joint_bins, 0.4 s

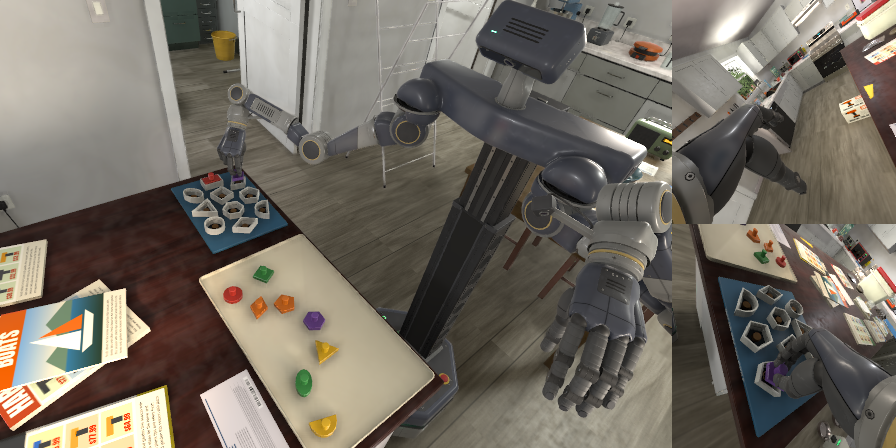R joints 59 64 15 37 24 -110 -100, 403 -614 71, 0 0 -100, 74 67 0, 8, tips 15 33 124, 24 56 126, 6 57 124, -10 43 56, -22 42 51. L joints 75 93 -45 109 59 -90 43, 489 379 410, 40 15 -91, -85 -31 -42, 96, tips 15 12 123, 21 -106 124, 4 -106 125, -13 -107 122, -28 -104 102. Torso joints 657. Base. Camera 880 356 821, -53 -52 -67, -77 63 12

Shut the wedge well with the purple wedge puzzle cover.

130 129 128 123 128 131 125 0 128 128 128 128 128 128 128 128 128 128 128 128 128 128 128 128 128 128 128 128 128 128 255 128 128 128 128 128 128 128 128 128 128 128 128 128 128 128 128 128 128 128
